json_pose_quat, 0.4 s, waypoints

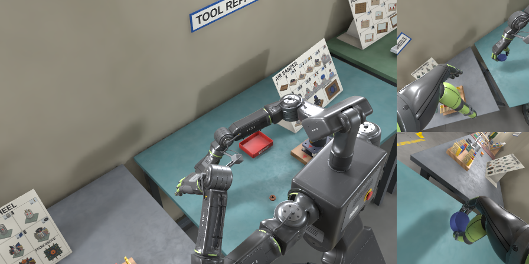R 489 128 949, 2 0 -100, 17 99 0, 50, tips 15 12 124, 23 78 125, 6 78 125, -10 42 56, -22 42 51. L 291 342 1248, 0 0 -100, -100 0 0, 96, tips 15 12 123, 21 -106 124, 4 -106 125, -13 -107 122, -28 -104 102. Base. Camera -308 825 2266, 55 -47 -69, -71 -69 -10
{"right": {"position": [0.489, 0.128, 0.949], "rotation": [0.008, 0.084, 0.996, 0.000], "gripper": 0.050, "thumb": [0.015, 0.012, 0.124], "index": [0.023, 0.078, 0.125], "middle": [0.006, 0.078, 0.125], "ring": [-0.010, 0.042, 0.056], "little": [-0.022, 0.042, 0.051]}, "left": {"position": [0.291, 0.342, 1.248], "rotation": [0.002, 0.707, -0.707, 0.000], "gripper": 0.096, "thumb": [0.015, 0.012, 0.123], "index": [0.021, -0.106, 0.124], "middle": [0.004, -0.106, 0.125], "ring": [-0.013, -0.107, 0.122], "little": [-0.028, -0.104, 0.102]}, "base": [0.000, 0.000, 0.000]}

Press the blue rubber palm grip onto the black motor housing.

{"right": {"position": [0.439, -0.002, 1.002], "rotation": [0.007, 0.082, 0.997, -0.002], "gripper": 0.035, "thumb": [0.015, 0.042, 0.117], "index": [0.022, 0.062, 0.122], "middle": [0.005, 0.063, 0.121], "ring": [-0.011, 0.042, 0.056], "little": [-0.021, 0.042, 0.051]}, "left": {"rotation": [0.002, 0.707, -0.707, -0.001]}}
